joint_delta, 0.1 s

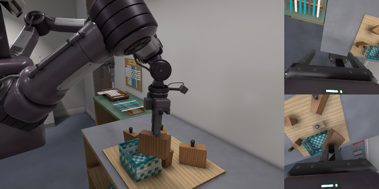R joints 140 44 -135 108 -77 34 -14, 448 -257 203, -8 1 -100, -39 -92 2, 17. L joints 145 26 -138 86 -78 48 134, 523 231 305, 0 0 -100, 0 -100 0, 110. Torso joints 671. Base. Camera 41 -721 508, 58 77 -28, 79 -61 -2

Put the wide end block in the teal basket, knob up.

R511474487506524524320483 B500500500
